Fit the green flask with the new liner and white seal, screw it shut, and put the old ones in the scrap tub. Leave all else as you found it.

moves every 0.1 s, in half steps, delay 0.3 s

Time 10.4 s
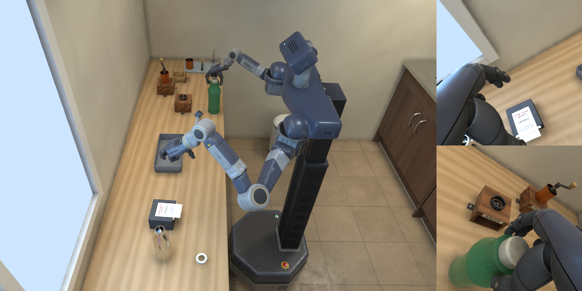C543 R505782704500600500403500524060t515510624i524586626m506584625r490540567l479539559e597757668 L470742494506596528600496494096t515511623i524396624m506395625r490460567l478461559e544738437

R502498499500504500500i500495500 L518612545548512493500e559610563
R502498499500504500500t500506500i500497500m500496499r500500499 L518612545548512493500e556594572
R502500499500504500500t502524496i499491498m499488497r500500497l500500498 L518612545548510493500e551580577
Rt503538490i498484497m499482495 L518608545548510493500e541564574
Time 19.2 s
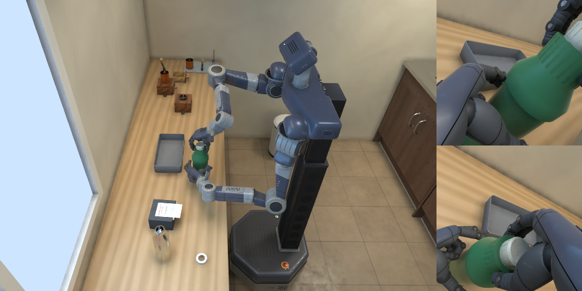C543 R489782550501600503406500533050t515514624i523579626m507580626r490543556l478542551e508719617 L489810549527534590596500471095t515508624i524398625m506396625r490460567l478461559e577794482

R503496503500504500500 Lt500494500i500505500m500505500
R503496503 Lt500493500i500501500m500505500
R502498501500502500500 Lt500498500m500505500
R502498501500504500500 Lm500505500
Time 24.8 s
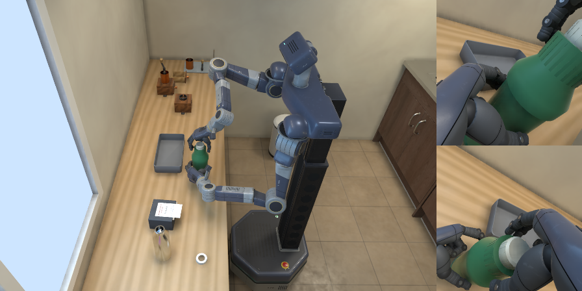C543 R489782550501600499405501531070t515504624i524589626m507589626r490540566l478539560e509711620 L489810549527534590596500471071t515494625i523408625m505408625r490458556l478458551e577794482

hold
Rt500505500i500497499m500495499
R502500501500498500500
R502500501500496500500t500505500i500496500m500495500
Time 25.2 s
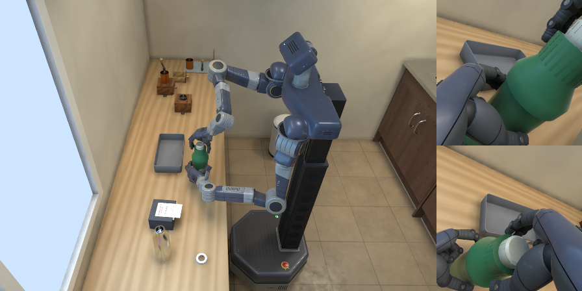C543 R489782551500600500408500540070t515504624i524589626m507589626r490540566l478539560e508711615 L489810549527534590596500471071t515494625i523408625m505408625r490458556l478458551e577794482

R502500501500496500500t500505500i500494500m500495500
Rt500505500i500494500m500495500
R504498501500496500500t500504500i500495500m500495500
Rt500499500i500499500m499500500
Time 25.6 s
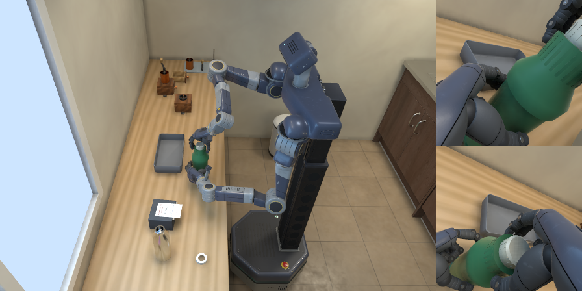C543 R489782550500600500408500539060t515509624i524585625m507583625r490540566l478539560e508711615 L489810549527534590596500471071t515494625i523408625m505408625r490458556l478458551e577794482

R504498501500496500500t501515499i499493500m500493499r500500499l500501499
Rt502530494i499485498m500486496r500500497l501500497
R502498501500490500500t503541488i498479496m500480494l501501497
R502498501500454500500i498479496m499480494r500500497
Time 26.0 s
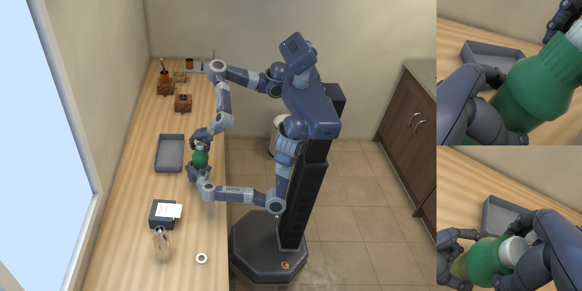C543 R489782550500600500407500536055t515512624i524581625m506581625r490540566l478539560e508711616 L489810549527534590596500471071t515494625i523408625m505408625r490458556l478458551e577794482

R502498501500416500500t503540487i498476495m499477493r500500497l501501497e523482581
R503498503498398499500
R503498503498396499500r500500497l500500498e542488599
R504498501498408501500m500478494r500501497l500500498e540480572
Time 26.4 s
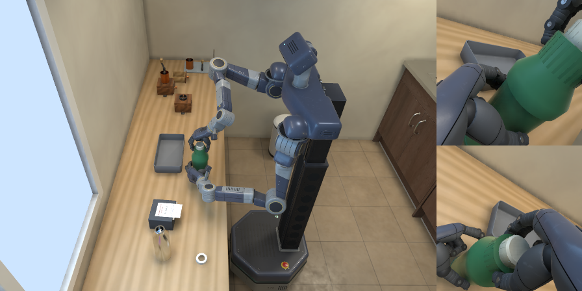C543 R489782550500600501401500512050t515515624i524580625m505580625r490540562l479540556e509711620 L489810548527534590596500471071t515494625i523408625m505408625r490458556l478458551e577794482

R504500499498422499500e532468542
R502500499500430500500r500501498l500501498
R502498499500436500500
R502498501500440500500
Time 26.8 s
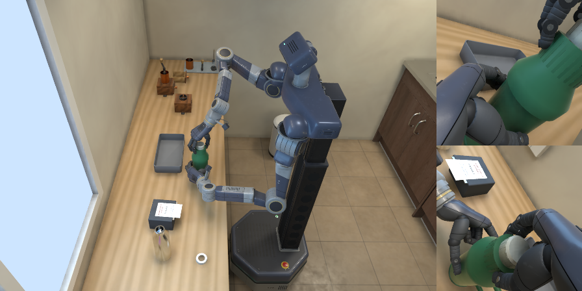C543 R489782551500600500418500443050t515515624i524580625m505580625r490541559l479540553e517706639 L489810549527534590596500471071t515494625i523408625m505408625r490458556l478458551e577794482

R502500501498442499500r500501499l500501499e503534518
R502498499500440500500
R502498499499432502500
R504498499498426501500t502541487i497478496r499501499e487582494
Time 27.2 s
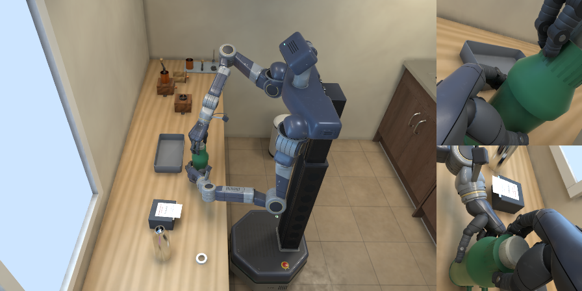C543 R489782551500600501453501412050t515515624i524579625m505579625r490541557l478541552e521704645 L489810549527534590596500471071t515494625i523408625m506408625r490458556l478458551e577794482

R504498499500420500500
R502498499500406500500e468550445
R502500499500394500500 Le495508495
R503500497499390502500e458514407
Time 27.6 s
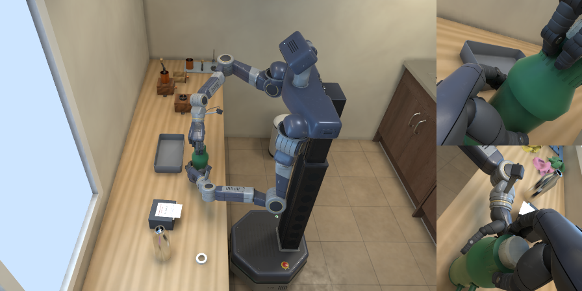C543 R489782551500600500503500400050t515514624i524579625m505579625r490543556l478542551e520719646 L489810549527534590596500471071t514494625i523408625m505408625r490458556l478458551e577794482

R505498497499390502500
R504498499502388501500e468492385
R504498499502406501500
R504498499502450501500
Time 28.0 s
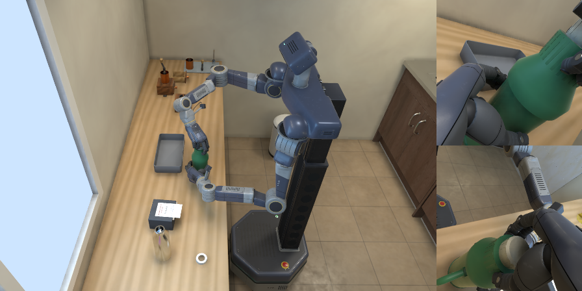C543 R489782551500600499573500432050t515514624i523579625m505579625r490543556l478542551e512727631 L489810549527534590596500471071t515494625i524408625m506408625r490458556l478458551e577794482

R504498501502484501500
hold
hold
Rt500526495i499487498m501488497
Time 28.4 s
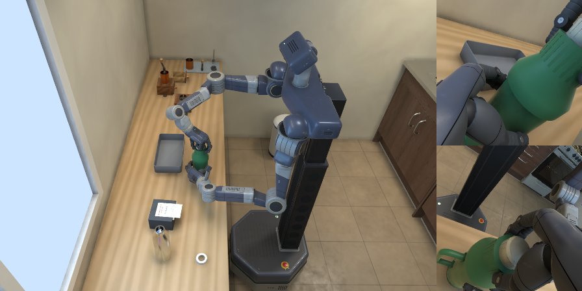C543 R489781550501600500598499478050t515514624i523579625m505579625r490543556l478542551e507726613 L489810548527534590596500471071t515494625i524408625m506408625r490458556l478458551e577793482

R502500499502498501500t500505500i500498500m500498500
R502500499500496500500t500499500i500501500m500501500
R502498501501504502500t500498500i500503500m500503500
R502500501504546507500t500498500i500504500m500504500e508496546
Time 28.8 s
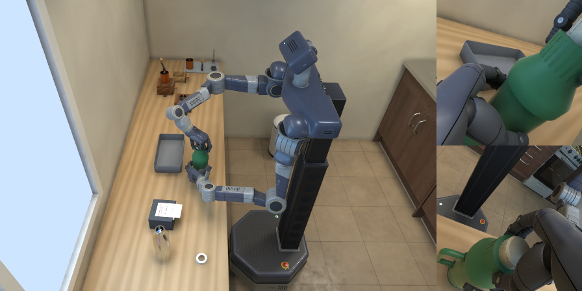C543 R489781550501600500598499479050t515513624i523579625m505579625r490543556l478542551e507726612 L489810549527534590596500471071t515494625i524408625m506408625r490458556l478458551e577793482

R502500501505588512500t500494499i500506500m500506500r500499501l500499501e517492588
R503498503507608512500t500490499i500509500m500509500r500498504l500500503
R503498503508612509500t500494500i500505500m501506500r500499504l501498505e529484589
R502498501507610506500t500498501r500499507l500499503e530462571
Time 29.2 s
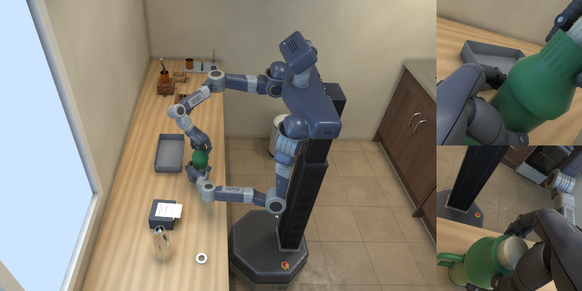C543 R489782550497600502591503458058t515510625i524583626m505582626r490543556l478542551e508725616 L489810549527534590596500471071t515494625i524408625m506408625r490458556l478458551e577793482

R501498498507608504500t500502501l501498504
R501498498506600502500t500502500r500499505e521440535
R500498500502590501500r500500502l501499503e517420513
R502498501500584500500r500500501
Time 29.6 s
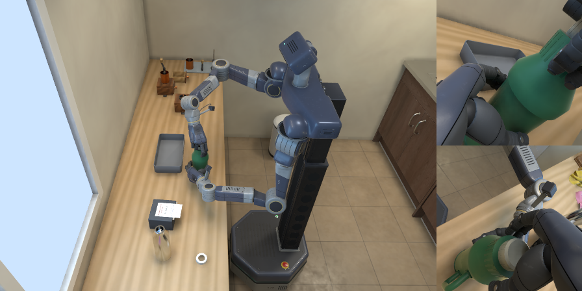C543 R489782551497599511530512405071t515503625i524589626m506589626r490541562l478540556e513720635 L489810549527534590596500471071t515494625i523408625m505408625r490458556l478458551e577794482

R502498501499576502500r500500501
R502498501499570502500l500500501e511424470
R502500501498570501500e505446468
R502500501498570501500e496488484
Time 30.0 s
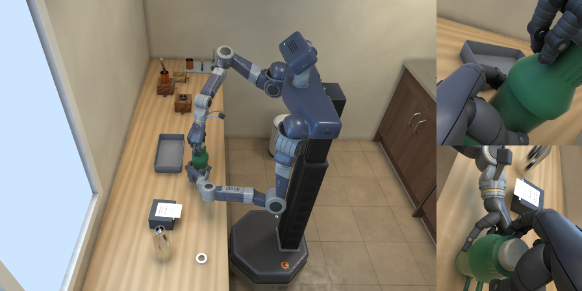C543 R489781551505599513464514408070t515504624i524589626m506589626r490540566l479539559e517704639 L489810549527534590596500471071t515494625i523408625m505408625r490458556l478458551e577794482

R502498501495570503500e487524494
R502498501496574505500e477554493
R502500501498586508500e468564474
R502500501497600510500
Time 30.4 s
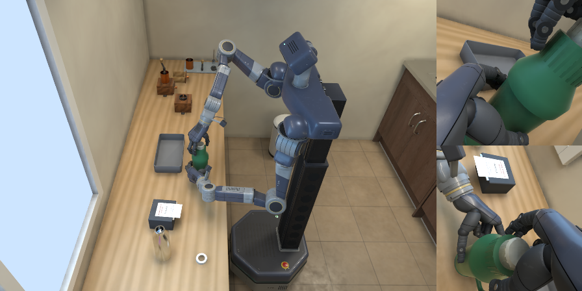C543 R489782551509599508423512438070t515504624i524589626m506589626r490540566l478539560e518694634 L489810549527534590596500471071t515494625i523408625m505408625r490458556l478458551e577794482

R502498499501608513500
R504498499502604513500e470516394
R506498500504568509500
hold
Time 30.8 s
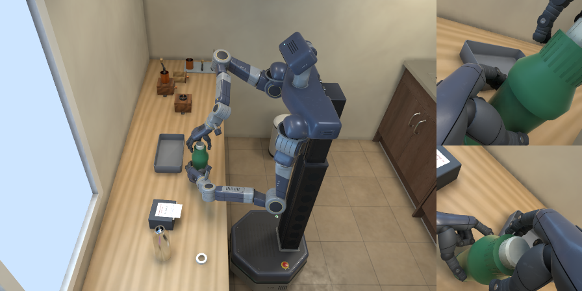C543 R489782551506600500400506501070t515504624i524589626m506589626r490540566l478539560e513704628 L489810549527534590596500471071t515494625i523408625m505408625r490458556l478458551e577794482

hold
R503500505500502500500
hold
hold
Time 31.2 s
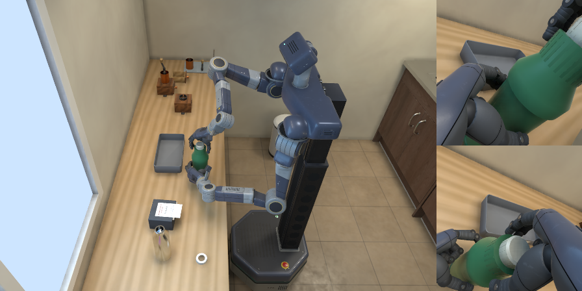C543 R489781550500600500408500540070t515504624i524589626m506589626r490540566l478539560e509706613 L489810548527534590596500471071t515494625i523408625m505408625r490458556l478458551e577794482

Lt504457490i500523499m499521497r500499499
hold
R502498501500498500500t500505500i500496500m500495500
hold
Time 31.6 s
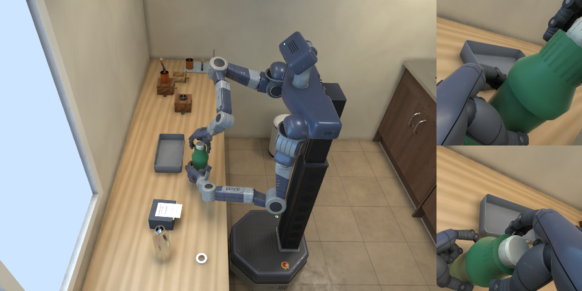C543 R489781550500600500409500541070t515504624i524589626m506589626r490540566l478539560e509706613 L489810549527534590596500471071t515494625i523408625m505408625r490458556l478458551e577794482

R502500501500498500500t500505500i500496500m500495500
R502500501500496500500t500505500i500496500m500495500
R504500501500496500500t500505500i500496500m500495500
R504498501500496500500i500496500m500495500
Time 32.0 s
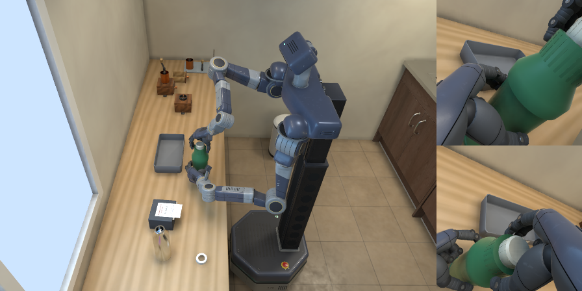C543 R489781550500600500408500540062t515508624i523585626m506585626r490540566l478539560e509706613 L489810549527534590596500471071t515494624i524408625m505408625r490457556l478458550e577794482

Rt500504500i500495500m500500499
R502498501500498500500t500504500i500498500m500497499
R502498501500496500500t501520497i499491499m500489497r500500498l501501498
Rt502535491i499484497m500482495r500500497
